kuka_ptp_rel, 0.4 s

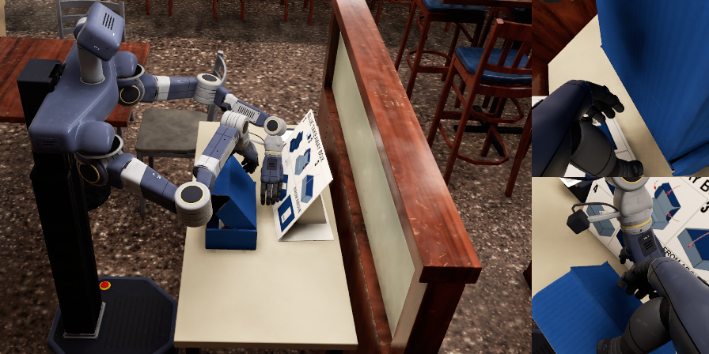R joints 26 89 -76 93 89 -77 48, 448 16 242, -42 18 -89, 84 45 -31, 70, tips 15 4 125, 21 89 126, 4 89 125, -12 89 122, -27 91 108. L joints 24 76 -89 55 113 -68 -72, 562 59 83, 0 0 -100, 7 100 0, 66, tips 15 -6 125, 21 -88 125, 4 -88 125, -12 -88 122, -27 -89 109. Torso joints 577. Base. Camera 433 -1497 1362, 6 79 -61, 100 -3 7

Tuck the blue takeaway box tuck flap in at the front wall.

R: PTP_REL {A1 2.71, A2 -2.25, A3 -3.65, A4 10.40, A5 -9.11, A6 4.28, A7 5.77}
L: PTP_REL {A1 2.46, A2 -0.86, A3 -0.78, A4 4.58, A5 -1.48, A6 1.64, A7 2.42}
L: GRIP(66.6)
